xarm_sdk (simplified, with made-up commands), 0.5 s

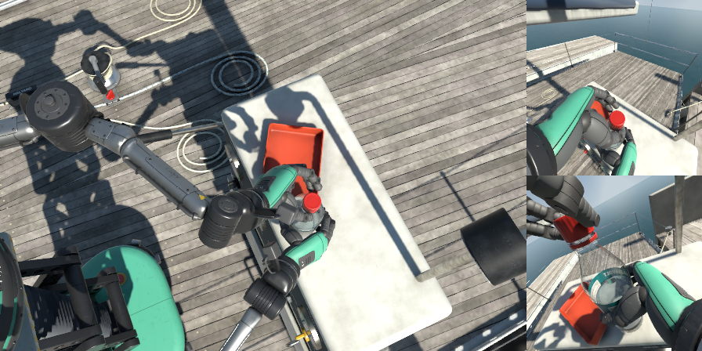R 658 -76 118, 25 83 -49, 95 -30 -1, 61, tips 15 5 124, 21 79 125, 4 82 125, -13 84 122, -28 78 109. L 651 -94 266, 52 -36 -78, -56 -83 1, 43, tips 14 -18 124, 24 -76 126, 6 -77 125, -10 -41 59, -21 -40 53. Camera 471 -287 1065, 14 32 -94, 91 -41 0
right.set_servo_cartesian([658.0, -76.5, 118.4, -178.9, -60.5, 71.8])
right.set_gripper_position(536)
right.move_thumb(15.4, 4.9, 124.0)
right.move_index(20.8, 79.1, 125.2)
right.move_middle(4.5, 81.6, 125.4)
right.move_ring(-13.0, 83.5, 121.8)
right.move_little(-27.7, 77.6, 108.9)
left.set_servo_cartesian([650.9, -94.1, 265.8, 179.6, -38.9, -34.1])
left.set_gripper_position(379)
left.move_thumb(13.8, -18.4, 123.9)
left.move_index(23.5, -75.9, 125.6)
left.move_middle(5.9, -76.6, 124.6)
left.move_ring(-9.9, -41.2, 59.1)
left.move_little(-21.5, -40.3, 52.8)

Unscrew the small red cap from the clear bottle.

right.set_servo_cartesian([655.6, -76.2, 119.2, -179.3, -60.5, 80.8])
right.set_gripper_position(403)
right.move_thumb(16.1, 33.8, 121.1)
right.move_index(20.6, 63.1, 122.3)
right.move_middle(4.5, 70.8, 122.5)
right.move_ring(-13.1, 79.5, 121.4)
right.move_little(-26.2, 75.0, 108.9)
left.set_servo_cartesian([652.4, -90.2, 266.7, 179.5, -39.0, -82.4])
left.set_gripper_position(399)
left.move_thumb(15.0, -17.2, 124.9)
left.move_index(23.5, -77.0, 125.5)
left.move_middle(5.8, -76.7, 125.6)
left.move_ring(-10.1, -39.8, 65.5)
left.move_little(-21.4, -39.6, 57.8)
